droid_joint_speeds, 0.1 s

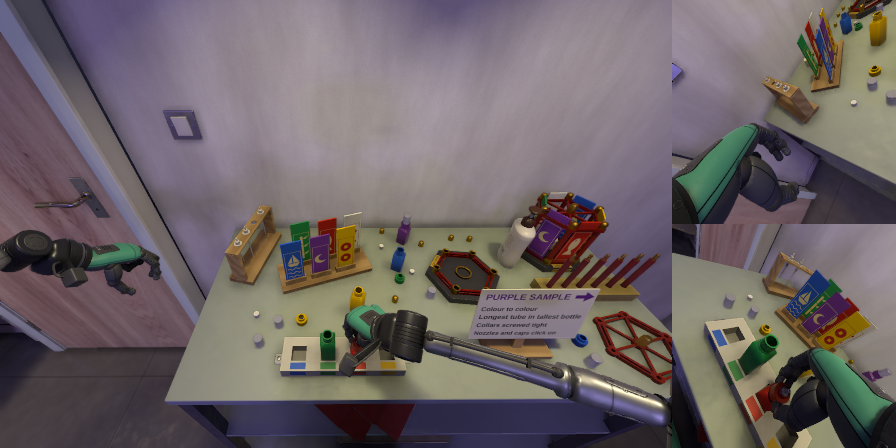R joints 35 43 -76 110 17 -52 48, 378 -52 883, -1 -1 -100, 87 49 -1, 22, tips 14 27 124, 24 64 125, 7 65 125, -10 40 65, -21 39 58. L joints 40 73 -57 76 109 -41 -47, 484 459 968, 1 0 -100, -86 50 -1, 39, tips 15 -20 124, 24 -74 126, 6 -73 125, -10 -40 66, -21 -39 60. Torso joints 423. Base. Head 0 40. Camera 87 0 1491, 76 0 -65, 0 -100 0

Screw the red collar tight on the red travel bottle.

[-0.43, -0.67, 0.30, -0.11, -0.95, -1.54, 1.57, 0.93, 0.001, 0.017, -0.008, -0.005, -0.010, -0.007, -0.005, -0.013, -0.004, 0.000, 0.000, -0.017, 0.005, 0.005, -0.012, 0.01, 0.00, 0.00, -0.01, 0.00, -0.01, 0.00, 0.60, 0.000, 0.000, 0.000, 0.000, 0.000, 0.000, 0.000, 0.000, 0.000, 0.000, 0.000, 0.000, 0.000, 0.000, 0.000, -0.004, 0.000, 0.000, 0.00, 0.00, 0.00]
